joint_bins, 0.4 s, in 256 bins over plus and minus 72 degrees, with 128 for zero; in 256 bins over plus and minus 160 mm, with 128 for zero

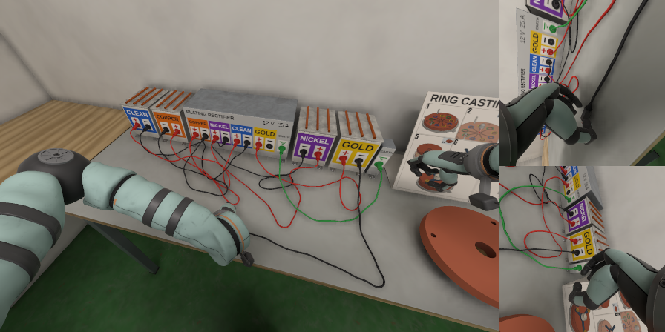R joints 56 113 -52 124 88 -48 31, 472 -410 160, 11 -28 -95, 93 37 0, 9, tips 15 24 91, 15 55 91, 6 36 63. L joints 90 37 -96 122 76 -121 127, 445 85 8, 13 46 -88, -96 28 0, 15, tips 14 -20 90, 14 -59 92, 6 -36 62. Torso joints 186. Base. Head 0 34. Camera 185 -1 505, 70 0 -72, 0 -100 0

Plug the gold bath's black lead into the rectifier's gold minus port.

128 128 128 128 128 128 128 27 128 128 128 128 128 128 128 128 128 126 127 127 126 125 129 127 48 128 128 128 128 128 128 128 128 128 128 128 128 128 128 128
